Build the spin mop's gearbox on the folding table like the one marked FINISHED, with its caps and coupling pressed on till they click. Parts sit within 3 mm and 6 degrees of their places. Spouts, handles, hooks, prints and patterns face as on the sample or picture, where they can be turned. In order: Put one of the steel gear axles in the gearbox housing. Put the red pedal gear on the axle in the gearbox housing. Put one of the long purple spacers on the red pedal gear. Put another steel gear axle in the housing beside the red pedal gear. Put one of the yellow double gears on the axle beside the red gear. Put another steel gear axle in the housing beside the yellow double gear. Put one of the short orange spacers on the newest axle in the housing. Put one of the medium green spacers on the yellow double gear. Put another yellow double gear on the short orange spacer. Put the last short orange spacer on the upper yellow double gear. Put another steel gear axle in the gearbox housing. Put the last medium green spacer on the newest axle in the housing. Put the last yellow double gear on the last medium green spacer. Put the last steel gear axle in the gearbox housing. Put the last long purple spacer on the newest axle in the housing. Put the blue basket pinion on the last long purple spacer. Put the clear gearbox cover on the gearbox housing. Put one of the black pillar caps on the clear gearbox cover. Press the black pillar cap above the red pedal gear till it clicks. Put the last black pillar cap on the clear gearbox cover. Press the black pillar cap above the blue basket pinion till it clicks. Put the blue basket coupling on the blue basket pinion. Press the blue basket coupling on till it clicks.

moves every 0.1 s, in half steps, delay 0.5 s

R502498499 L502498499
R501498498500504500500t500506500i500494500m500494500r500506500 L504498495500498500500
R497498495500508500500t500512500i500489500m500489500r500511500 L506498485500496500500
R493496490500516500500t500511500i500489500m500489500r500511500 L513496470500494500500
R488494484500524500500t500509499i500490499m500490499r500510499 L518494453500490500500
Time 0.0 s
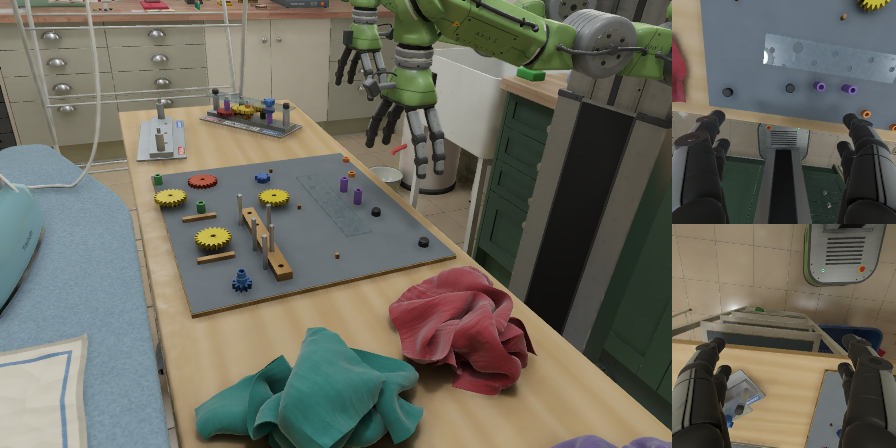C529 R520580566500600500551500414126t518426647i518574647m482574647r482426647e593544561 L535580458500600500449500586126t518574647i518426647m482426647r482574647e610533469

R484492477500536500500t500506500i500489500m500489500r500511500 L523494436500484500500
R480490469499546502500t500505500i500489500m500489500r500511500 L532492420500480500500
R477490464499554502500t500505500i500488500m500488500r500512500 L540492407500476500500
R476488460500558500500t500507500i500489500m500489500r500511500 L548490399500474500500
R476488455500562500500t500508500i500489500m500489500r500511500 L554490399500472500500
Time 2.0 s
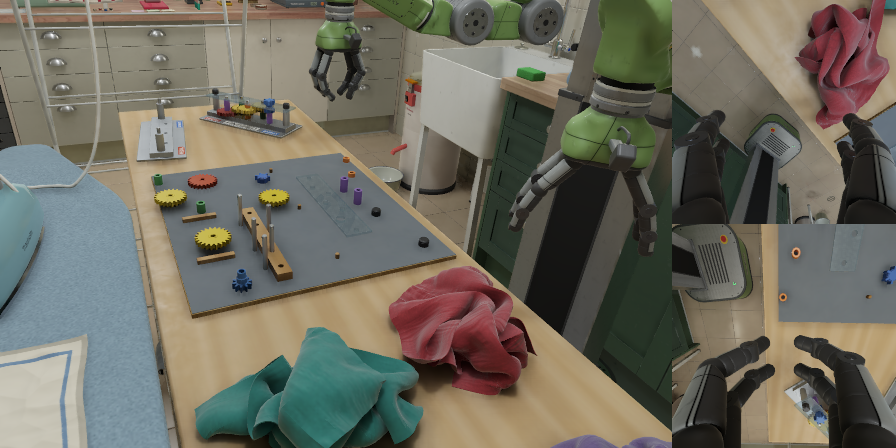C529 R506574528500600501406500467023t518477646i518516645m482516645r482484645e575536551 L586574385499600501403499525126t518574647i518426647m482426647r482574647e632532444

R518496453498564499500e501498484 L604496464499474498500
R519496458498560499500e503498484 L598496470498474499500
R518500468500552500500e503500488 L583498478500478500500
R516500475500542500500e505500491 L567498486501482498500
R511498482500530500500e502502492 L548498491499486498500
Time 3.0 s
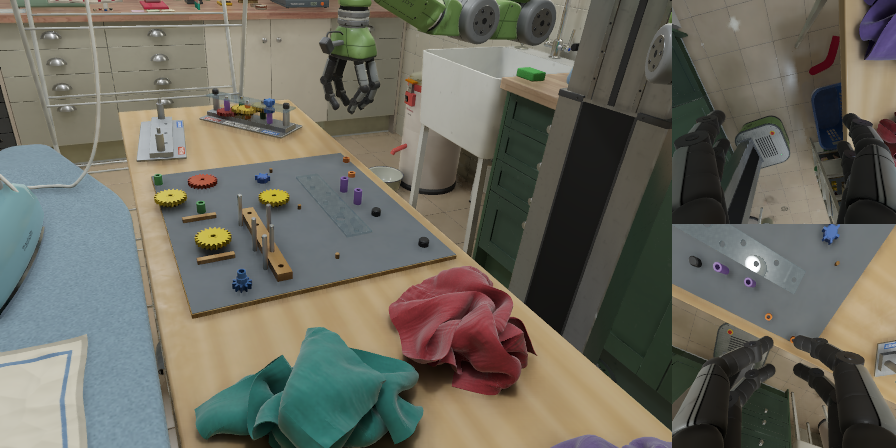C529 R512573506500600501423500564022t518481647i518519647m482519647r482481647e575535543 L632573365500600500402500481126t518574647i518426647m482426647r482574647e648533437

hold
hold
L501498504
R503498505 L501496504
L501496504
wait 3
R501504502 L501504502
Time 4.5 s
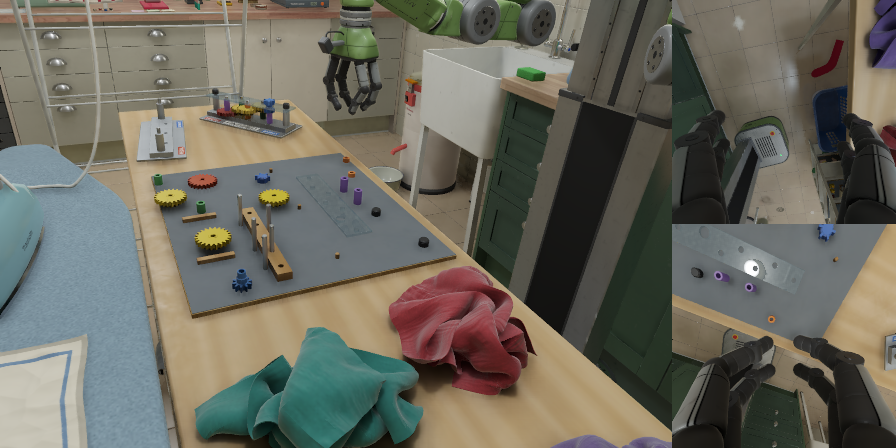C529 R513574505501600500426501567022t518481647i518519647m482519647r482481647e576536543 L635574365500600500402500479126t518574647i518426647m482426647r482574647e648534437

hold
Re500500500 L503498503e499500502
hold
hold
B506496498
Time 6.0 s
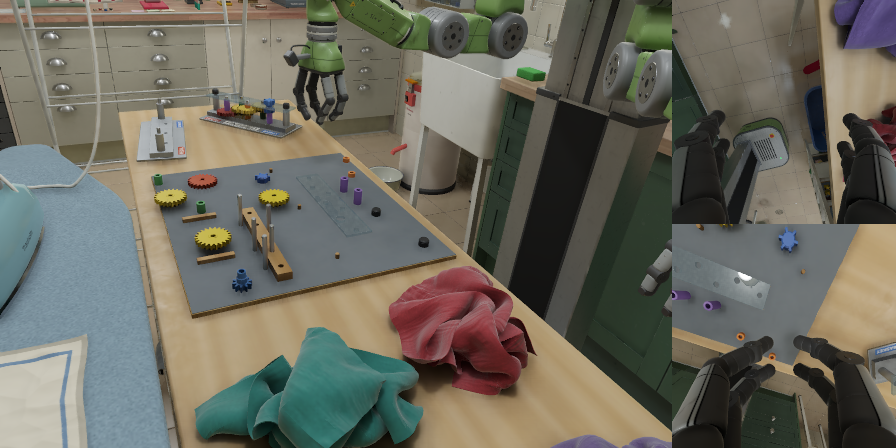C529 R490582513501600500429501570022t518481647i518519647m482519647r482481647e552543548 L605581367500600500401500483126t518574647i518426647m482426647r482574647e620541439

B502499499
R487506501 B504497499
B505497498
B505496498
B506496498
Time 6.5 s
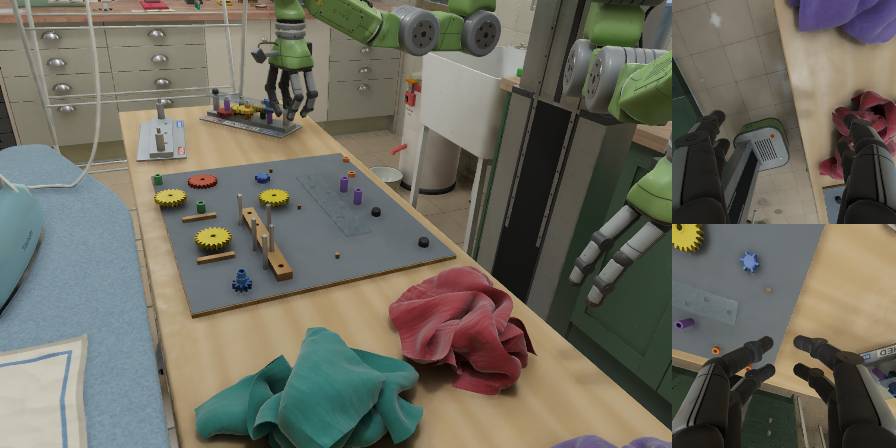C529 R484581516500600500430500571022t518481647i518519647m482519647r482481647e548543550 L597581368500600500401500485126t518574647i518426647m482426647r482574647e614541440

B506496498
B506496498
B507495498
B508495497
B508495497
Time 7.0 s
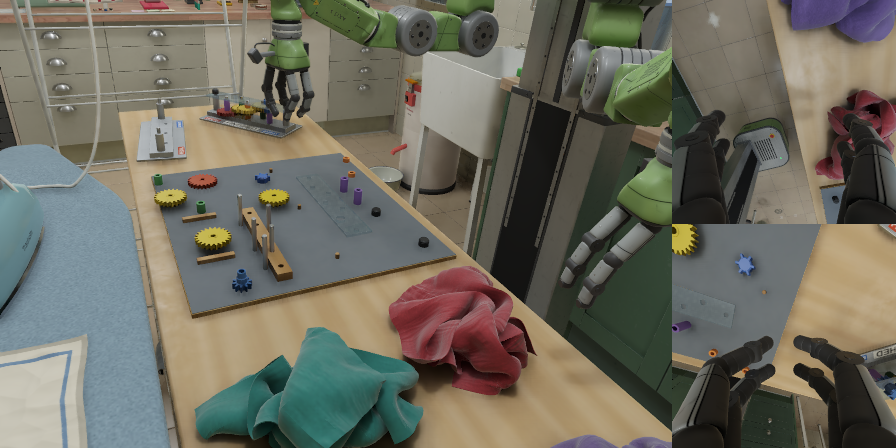C529 R479582517501600500431500572022t518481647i518519647m482519647r482481647e545543551 L591581369500600500401500486126t518574647i518426647m482426647r482574647e610541440

B508494497
B509494497
B509494496
B509494496
B509493497
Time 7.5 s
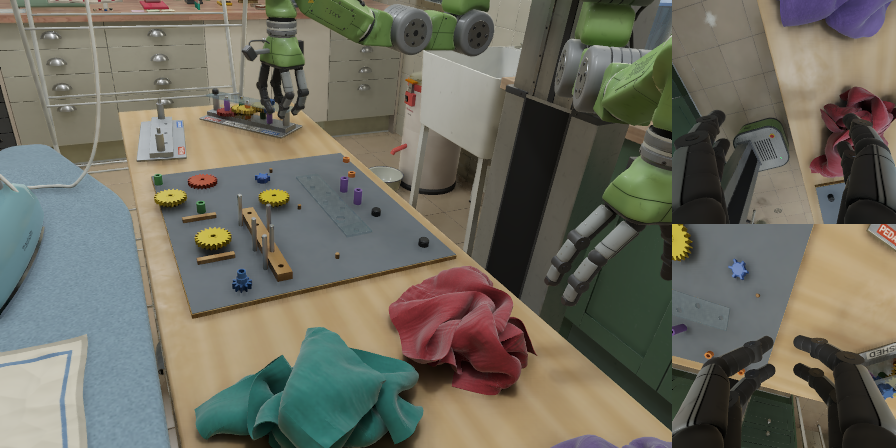C529 R475581519500600500431500573022t518481647i518519647m482519647r482481647e540543552 L586581369500600500401500486126t518574647i518426647m482426647r482574647e605541441

B510494497
B510494497
L502498502 B509494496
B509493497
B509494497
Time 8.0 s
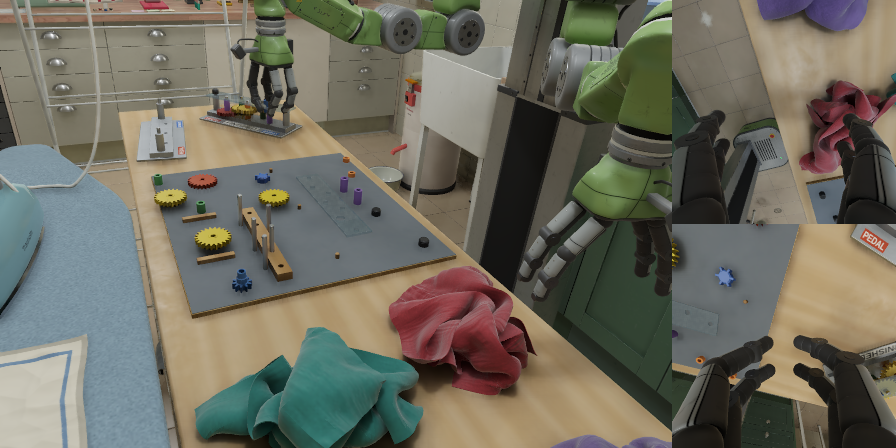C529 R470581522500600500432500573022t518481647i518519647m482519647r482481647e535543553 L579581371500600500401500488126t518574647i518426647m482426647r482574647e598541442

B509494497
B508495497
B507495497
B507495497
B507495498
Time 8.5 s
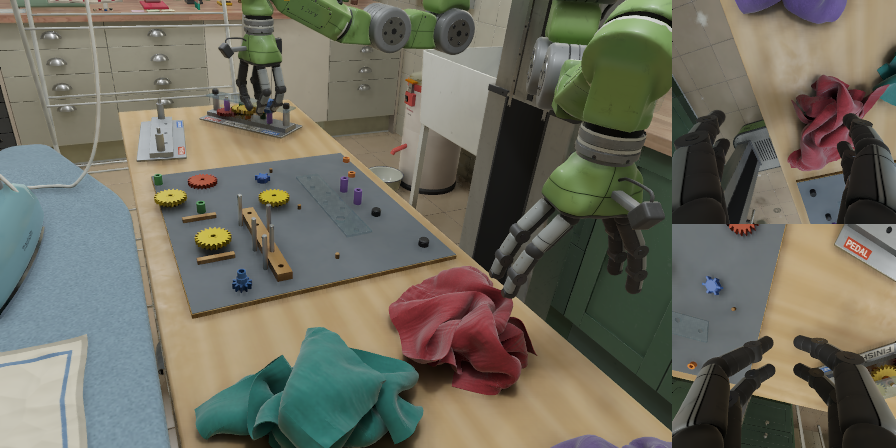C529 R463581524500600500433500574022t518481647i518519647m482519647r482481647e529543555 L570581372500600500401500489126t518574647i518426647m482426647r482574647e591541443

B506496498
B505497498
B504497498
B504498499
B503498499
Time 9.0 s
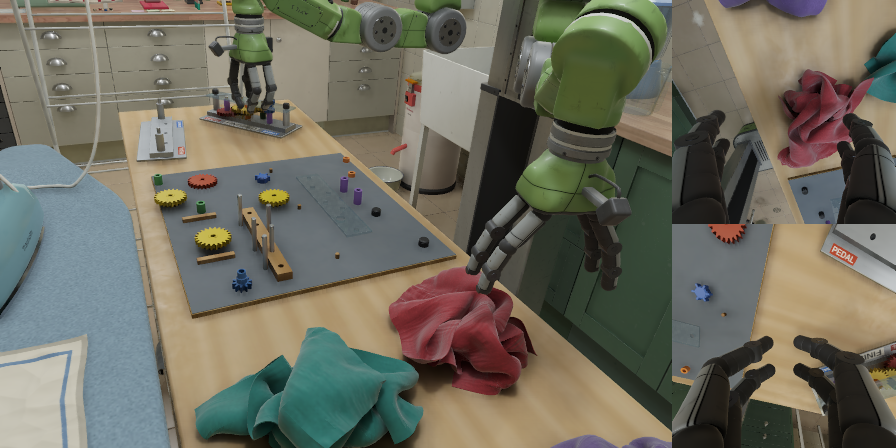C529 R459581526500600500434500575022t518481647i518519647m482519647r482481647e525543557 L564581373500600500401500490126t518574647i518426647m482426647r482574647e586541444

B502499499
B501499499
hold
hold
hold
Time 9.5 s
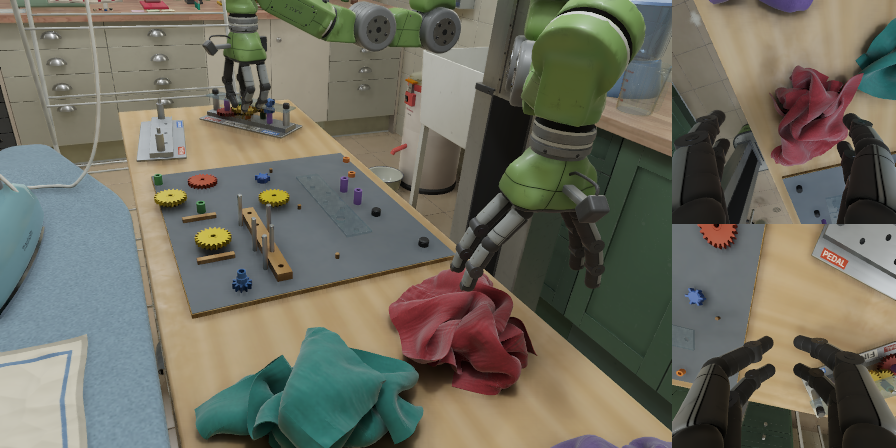C529 R456581528500600500434500575022t518481647i518519647m482519647r482481647e523543557 L561581373500600500400500490126t518574647i518426647m482426647r482574647e583541444

hold
hold
hold
hold
hold
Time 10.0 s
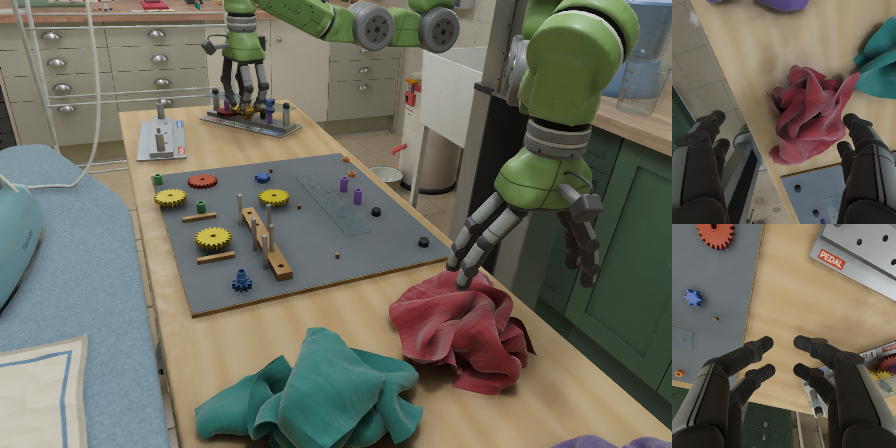C529 R456581528500600500434500575022t518481647i518519647m482519647r482481647e522543558 L560581374500600500400500491126t518574647i518426647m482426647r482574647e582541444

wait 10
R500490498
R497482491
R490476474497498504500
R483478457495494505500
R474480435493492507500
R469482418490492509500
R465486403490492511500
R466490397490490512500
R469494392488488512500
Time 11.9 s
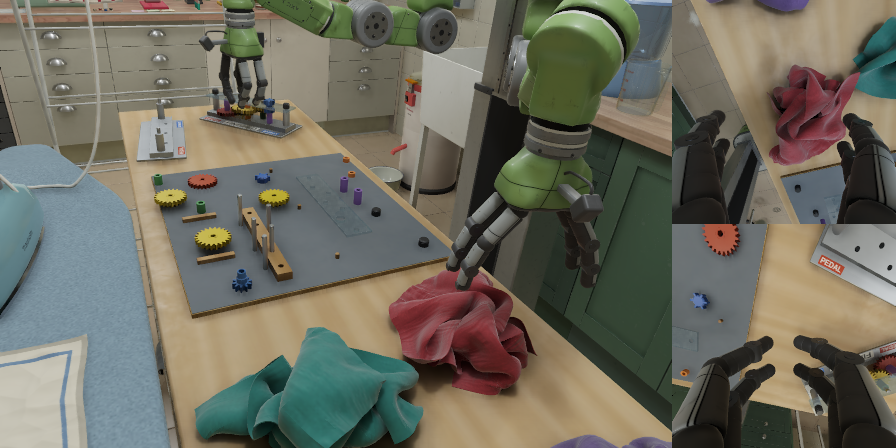C529 R454578524499600499434500575022t518481647i518519647m482519647r482481647e520541555 L560581374500600500400500491126t518574647i518426647m482426647r482574647e582541444

R474496390486488512500
R480498387486488512500
R488498387486488514500
R499500386484488513500
R509500388484488512500
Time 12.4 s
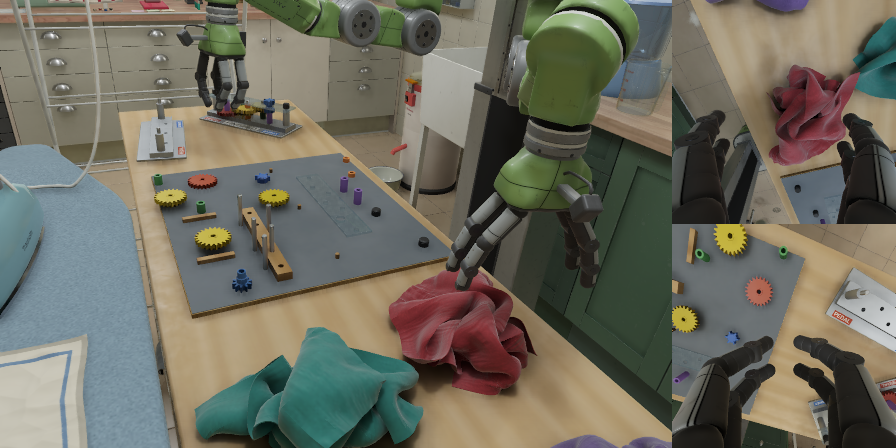C529 R445574497491599491427500568022t518481647i518519647m482519647r482481647e510539543 L560581373500600500400500491126t518574647i518426647m482426647r482574647e582541444

R518500390484488512500
R529500389484488512500
R540502393484488512500
R550502397484488512500
R559502400482488509500
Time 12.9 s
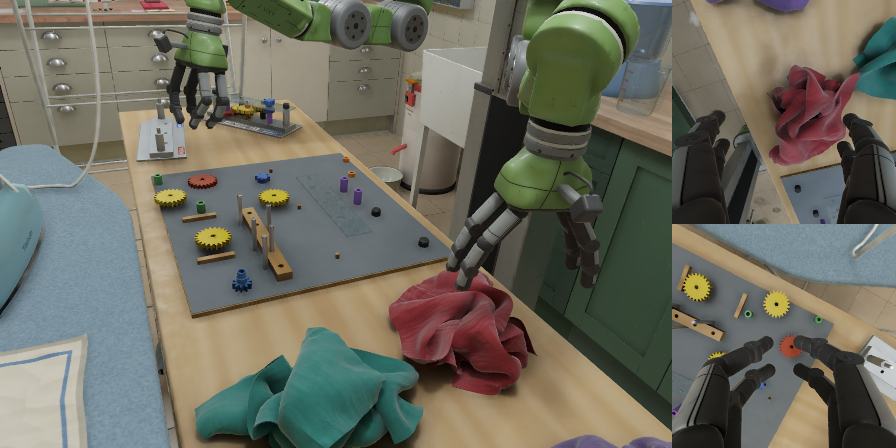C529 R442575467484596478420500560022t518481647i518519647m482519647r482481647e507538530 L560581373500600500400500491126t518574647i518426647m482426647r482574647e582541444

R565502403482488509500e530518466 Le498498498
R570506410484488510500
R573510415487490508500
R568506422487490506500
R564512432487490506500
